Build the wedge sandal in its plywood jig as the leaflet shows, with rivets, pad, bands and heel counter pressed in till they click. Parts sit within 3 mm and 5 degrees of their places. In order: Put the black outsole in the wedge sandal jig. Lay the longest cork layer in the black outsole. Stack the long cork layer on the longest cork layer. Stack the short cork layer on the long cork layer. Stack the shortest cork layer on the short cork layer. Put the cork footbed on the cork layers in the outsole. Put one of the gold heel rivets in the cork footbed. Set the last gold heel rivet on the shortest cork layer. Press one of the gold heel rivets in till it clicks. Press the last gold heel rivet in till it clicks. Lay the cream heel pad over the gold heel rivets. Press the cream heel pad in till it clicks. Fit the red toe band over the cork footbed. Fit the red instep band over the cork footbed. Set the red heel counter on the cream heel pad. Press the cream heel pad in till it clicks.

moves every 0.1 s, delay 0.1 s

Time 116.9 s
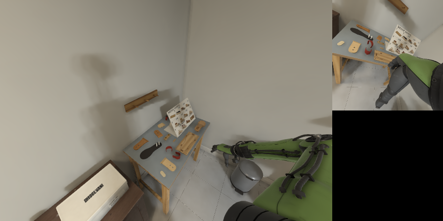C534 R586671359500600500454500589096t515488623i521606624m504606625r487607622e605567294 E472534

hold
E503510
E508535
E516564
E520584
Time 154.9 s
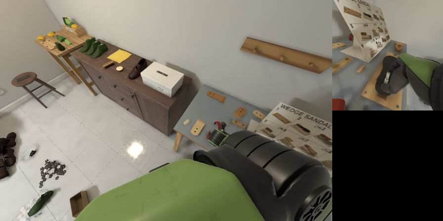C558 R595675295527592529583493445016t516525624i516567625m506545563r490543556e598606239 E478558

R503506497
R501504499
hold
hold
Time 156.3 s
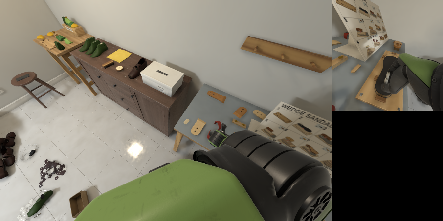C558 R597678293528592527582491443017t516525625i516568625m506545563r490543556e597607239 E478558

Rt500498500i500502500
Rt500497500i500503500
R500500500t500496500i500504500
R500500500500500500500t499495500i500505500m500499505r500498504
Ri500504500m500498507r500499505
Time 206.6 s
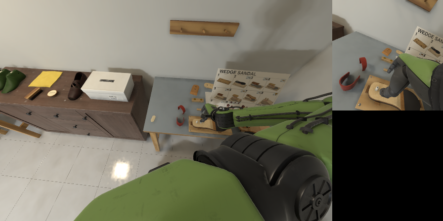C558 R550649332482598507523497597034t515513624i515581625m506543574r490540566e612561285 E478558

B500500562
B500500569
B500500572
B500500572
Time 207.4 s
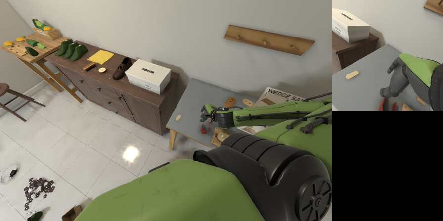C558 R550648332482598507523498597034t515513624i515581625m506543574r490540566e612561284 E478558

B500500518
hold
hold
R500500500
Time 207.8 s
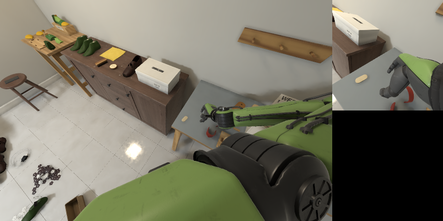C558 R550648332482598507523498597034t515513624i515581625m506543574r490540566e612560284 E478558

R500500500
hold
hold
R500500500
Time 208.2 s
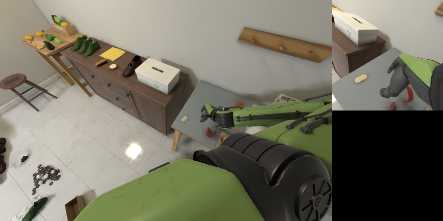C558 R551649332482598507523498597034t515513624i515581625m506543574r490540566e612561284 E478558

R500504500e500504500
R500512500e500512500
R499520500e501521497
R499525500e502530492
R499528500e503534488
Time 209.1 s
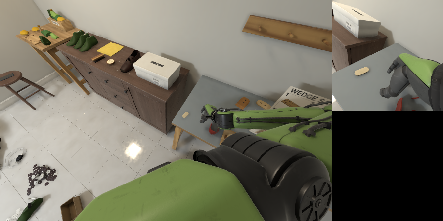C558 R551650332481598507523497597034t515513624i515581625m506543574r490540566e613565280 E478558

R499516500e496506516
R499508500e497501512
Re499499504
hold
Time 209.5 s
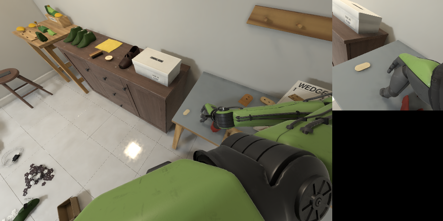C558 R550648332482598507523498597034t515513624i515581625m506543574r490540566e612560284 E478558

hold
hold
R508498512503504499500
R517495525506508498500
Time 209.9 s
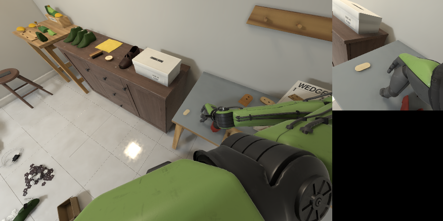C558 R550648332482598507523498597034t515513624i515581625m506543574r490540566e612561284 E478558

R526492536509511497500
R532489542511514496500
R536487543512516496500
R539485542512516497500
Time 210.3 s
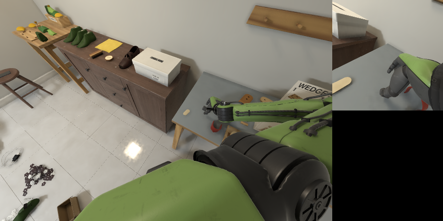C558 R561645346488597521538485591034t515513624i515580625m506543574r490540566e612562284 E478558

R541483540511517497500
R542482538511518498500
R544482534511519499500
R547481532511520499500
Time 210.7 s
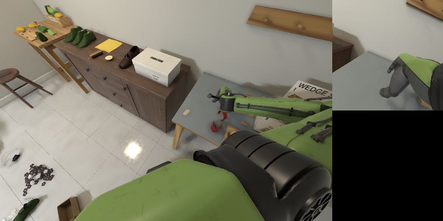C558 R579639364499592538558469575034t515513624i515581625m506543574r490540566e612567282 E478558

R549481529511522500500
R552482526511523501500
R554483520510525502500
R556486515510526503500
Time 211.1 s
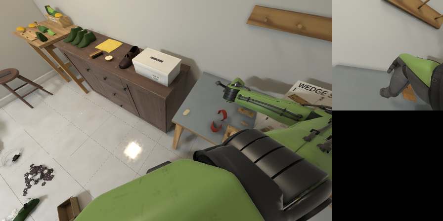C558 R600632377513586550578460548034t515513624i515581625m506543574r490540566e610576280 E478558

R555489509510527504500
R553491503509528505500
R548493497508529506500
R543496493507529507500
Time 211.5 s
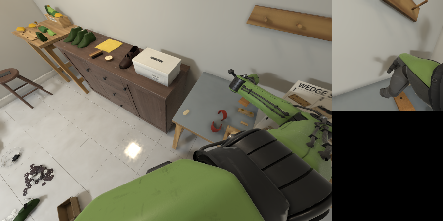C558 R624628382528580553592462509034t515513624i515581625m506543574r490540566e605585284 E478558

R536499490506528507500
R529501487505528508500
R520504485503528510500
R512509485502527511500
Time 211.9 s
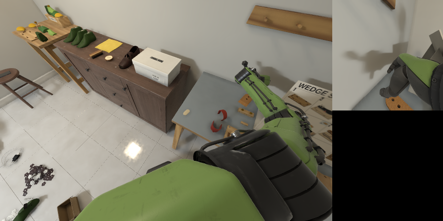C558 R640627378540580546591474467034t515513624i515581625m506543574r490540566e599590291 E478558

R502515485500526513500
R494519486498525515500
R487518490498520513500
R485514493498514510500
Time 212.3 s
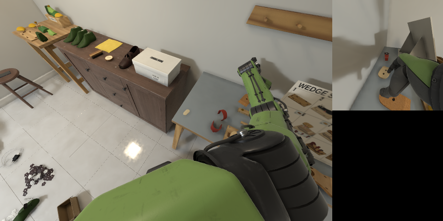C558 R642634372538587530574490434034t515513624i515581625m506543574r490540566e589592302 E478558

R491507496498507506500
R497502498
R500500499500501500500
hold
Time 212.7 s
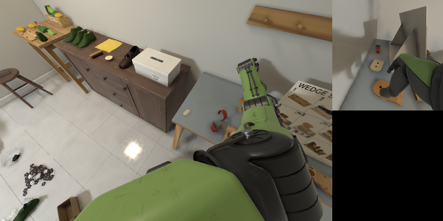C558 R638638370533592523566495425034t515513624i515581625m506543574r490540566e585592307 E478558

hold
hold
hold
R498515499501499500500t500503500i500497500
R497529499t501510499i501491499m500500498r500500498
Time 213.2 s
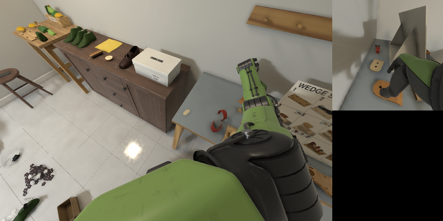C558 R638638370533591524566496425034t515513624i515580625m506543574r490540566e585592307 E478558

R498530499501499501500t500504500i500496500m500500499r500500499
R499523499502499501500t500498500i500503500m500500501r500500501
R499515499m500500501r500500501
R499509499
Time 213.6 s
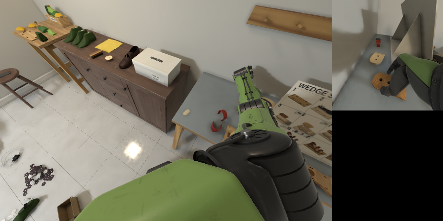C558 R637650369532591526567498426029t515516624i515578625m506543574r490540566e583596306 E478558

R500504500
R500501500500500501500
hold
hold
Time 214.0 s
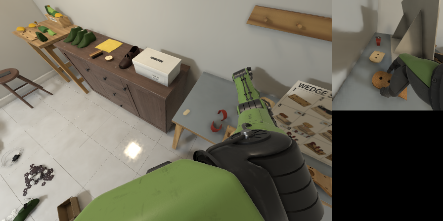C558 R637651369531591526567499426032t515515624i515580625m506543574r490540566e582596306 E478558

Rt500505500i500496500
Rt500511500i500489500
Rt500505500i500495500
Rt500508499i500492499m500500497r500500497
Rt500507499i501492499
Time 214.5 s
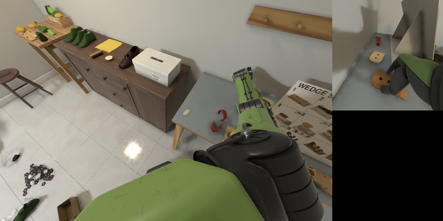C558 R637651369531591526567499426024t516521624i515575626m506543574r490540566e582596306 E478558

Rt500508499i501491499m500500497r500500497
Rt500509498i501490498m500500497r500500497
Rt500511498i501489498m500500497r500500497
Ri501488498m500500497r500500497
hold
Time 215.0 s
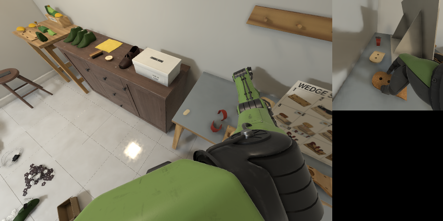C558 R637651369531591526567499426023t516521624i515575625m506543569r490540561e582596306 E478558

R500498500m500500497r500501497e500497499
R500491500e500490499
R500483500t500509498i501490498m500500497e500483499
R499476499t500505499i501494499m500501498r500501499e501479499
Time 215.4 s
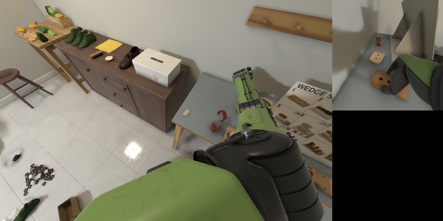C558 R637652369531591526567499426023t515521624i515575625m506544566r490541557e582596306 E478558

R499471499t500504499i500496499e502477499
R500473499m500501501r500501501e501477499
R500476500e501477500
R500477500t500506499i501494499m500500501e500478500
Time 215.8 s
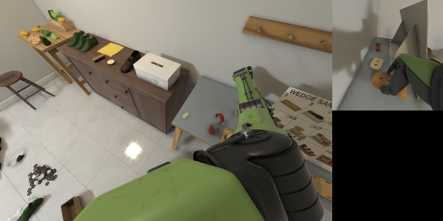C558 R637650369531591526567498425024t515520624i515575625m506545564r490542557e582596306 E478558

R500476500e500478500
R500477499t500507499i501493499m500500499r500500499e500478499
R500477499t501508499i501492499e500478499
R499478499t501510499i501490499m500500498e500478499
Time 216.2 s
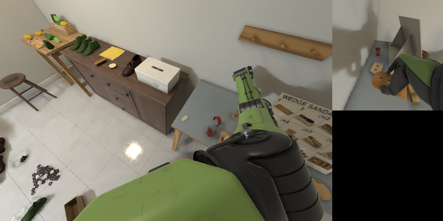C558 R637650369531591526567499426024t515520624i515575625m506545565r490543558e582596306 E478558

R499479499t501511498i501489498r499501499e500479499
R499484499e499480500
R500490500t500507499i500493499e499487500
Rt500504499i500496499m500500501r500499500
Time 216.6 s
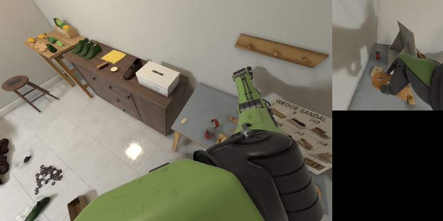C558 R637651369531591526567499426024t515520624i515575625m506545563r490543556e582595306 E478558

Rm500500502r500499501
Rr501499502
R500499500t500505499
Rt500507499i501494499
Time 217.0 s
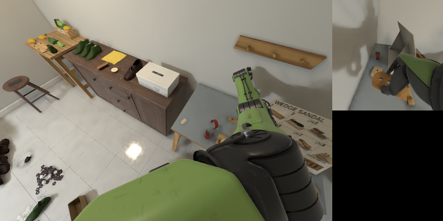C558 R637652369531591526567499426025t515520624i515575625m506545565r490542557e582596306 E478558

R502497499501498498500t500508499i501493499m500500499r500500499
R507492498502495493500t501509499i501491499
R509487497502491489500t501510498i501490498r499501498
R507484496503487487500t501512498i501489498m500500499
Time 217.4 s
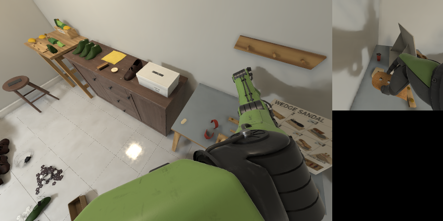C558 R638650369534590529569497428024t515520624i515575625m506545564r490542557e584597303 E478558

R501483495503484486500
R492485494502481487500
R481490493500480489500
R472495491499479492500
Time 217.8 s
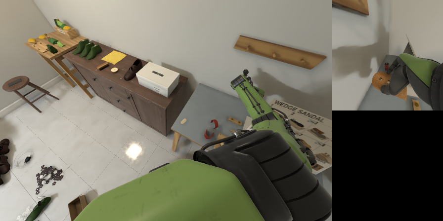C558 R639643368543580541582484445024t515520624i515575625m506545563r489543556e595597289 E478558

R465499487498478494500
R459503483496478496500
R455508478495478499500
R453511473494479501500
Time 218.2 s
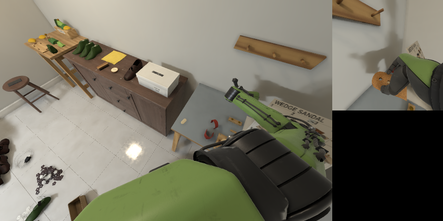C558 R625642362536578551593473474024t515520624i515575625m506545563r489543556e605591277 E478558

R453512470493481503500
R454512467492483504500
R457511465491484505500
R459511463491485505500
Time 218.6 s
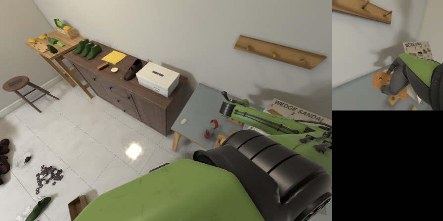C558 R604647349519584552597475504024t515520624i515575625m506545563r489543556e611582270 E478558

R463509464492488506500
R471507470493491505500
R481505480495494504500
R491503491
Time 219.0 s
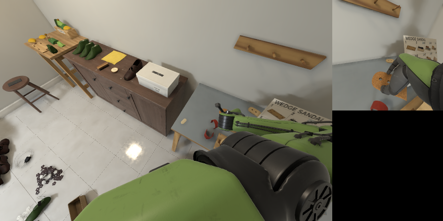C558 R588650334504590544596484525024t515520624i515575625m506545563r489543556e614575269 E478558

hold
R500501500499500500500
hold
hold
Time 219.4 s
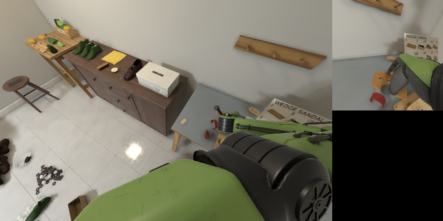C558 R586651331501591542595486527024t515520624i515575625m506545563r489543556e614575268 E478558

B500500497
B500500487
B500500471
B500500455
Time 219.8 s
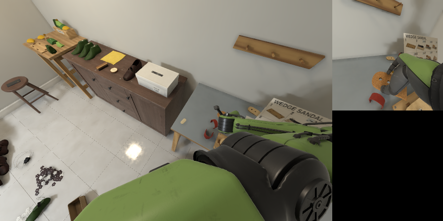C558 R586651331501591541595486528024t515520624i515575625m506545563r489543556e614575268 E478558

R501499498 B500500443
B500500434
R500500499500500500500 B500500430
R500500500 B500500429
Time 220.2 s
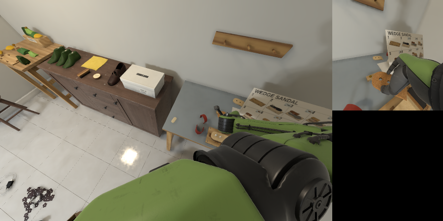C558 R586651331501591541595486527024t515520624i515575625m506545563r489543556e614575268 E478558

B500500434
B500500441
B500500452
B500500466
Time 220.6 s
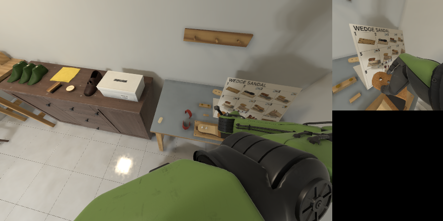C558 R586651331501591542595486527024t515520624i515575625m506545563r489543556e614575268 E478558

B500500483
R499499501
R498499502
hold
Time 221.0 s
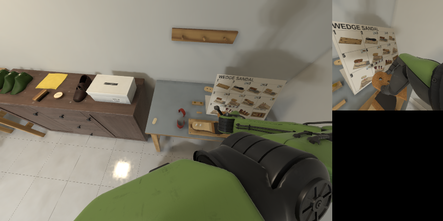C558 R586651331501591542595486528024t515520624i515575625m506545563r489543556e614575269 E478558

hold
R500500499
hold
hold
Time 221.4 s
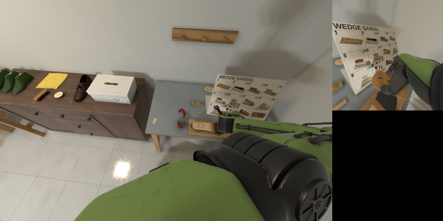C558 R586651331501591541595486527024t515520624i515575625m506545563r489543556e614576268 E478558

R499500500500499500500
R495503502498495501500
R489507505496489502500
R484510508495484503500
R481510510495480504500
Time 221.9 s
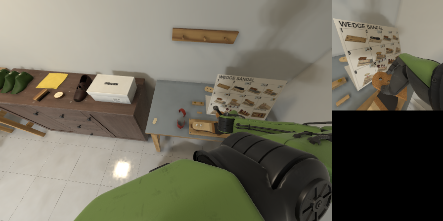C558 R584652332497592539593488535024t515520624i515575625m506545563r489543556e614575268 E478558

R480508510495478504500
R478505508495478503500
R477504506494478503500
R477504504494478503500
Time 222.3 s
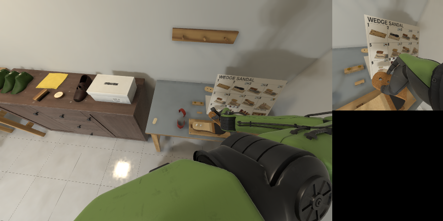C558 R575656336482594528578497563024t515520624i515575625m506545563r489543556e614569274 E478558

R477506503495478502500
R478508503497478503500
R480510502500477503500
R482511502502477503500
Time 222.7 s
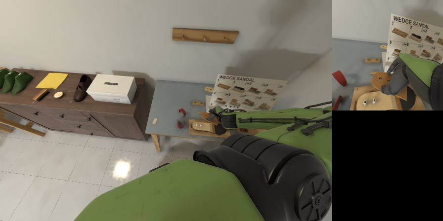C558 R565658337471595513553504585024t515520624i515575625m506545563r489543556e614565278 E478558

R483513502504478504500
R484513501506480505500
R486511501507484504500
R489508500507488503500
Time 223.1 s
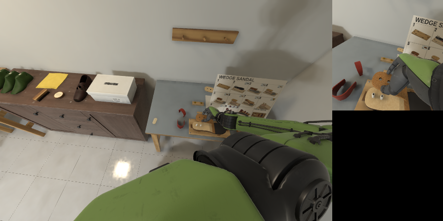C558 R557664337462592507523502597024t515520624i515575625m506545563r489543556e614577267 E478558

R494504500504493502500
hold
hold
hold
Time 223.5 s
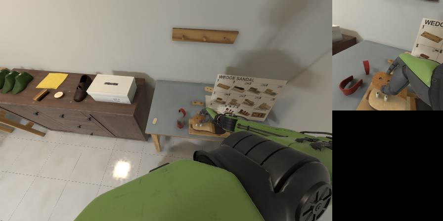C558 R554666337459591508511496599024t515520624i515575625m506545563r489543556e612582263 E478558

hold
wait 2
R500503489497500499500
R501506479494500499500
R501507480495500500500
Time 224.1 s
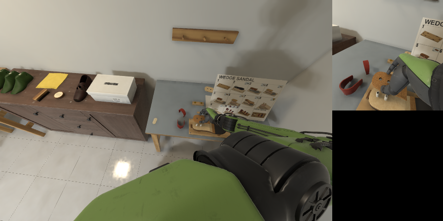C558 R554666335459591507511497599024t515520624i515575625m506545563r489543556e612582262 E478558

R500507487
R500505494
R500504498500500501500
hold
